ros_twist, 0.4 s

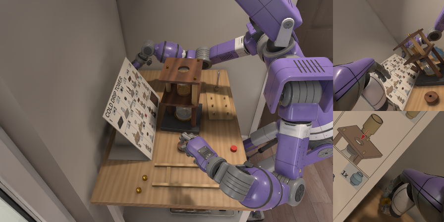R 720 -265 74, 1 0 -100, 99 17 1, 14, tips 15 31 124, 24 60 125, 7 60 125, -10 41 62. L 409 294 197, 37 -47 -80, -49 63 -60, 64, tips 15 -7 124, 24 -87 126, 7 -87 125, -10 -40 66. Base. Camera 425 774 827, 8 -73 -68, -100 -6 -5

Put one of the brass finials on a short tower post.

right_twist: {linear: {x: -0.081, y: -0.081, z: 0.177}, angular: {x: 0.00, y: -0.01, z: 0.04}}
right_gripper: {position: 0.000}
right_thumb: {thumb_x: 0.000, thumb_y: 0.000, thumb_z: 0.000}
right_index: {index_x: 0.000, index_y: 0.000, index_z: 0.000}
right_middle: {middle_x: 0.000, middle_y: 0.000, middle_z: 0.000}
right_ring: {ring_x: 0.000, ring_y: 0.000, ring_z: 0.000}
left_twist: {linear: {x: 0.000, y: 0.000, z: 0.000}, angular: {x: 0.00, y: 0.00, z: 0.00}}
left_gripper: {position: 0.064}
left_thumb: {thumb_x: 0.000, thumb_y: 0.000, thumb_z: 0.000}
left_index: {index_x: 0.000, index_y: 0.000, index_z: 0.000}
left_middle: {middle_x: 0.000, middle_y: 0.000, middle_z: 0.000}
left_ring: {ring_x: 0.000, ring_y: 0.000, ring_z: 0.000}
cmd_vel: {linear: {x: 0.000, y: 0.000}, angular: {z: 0.000}}
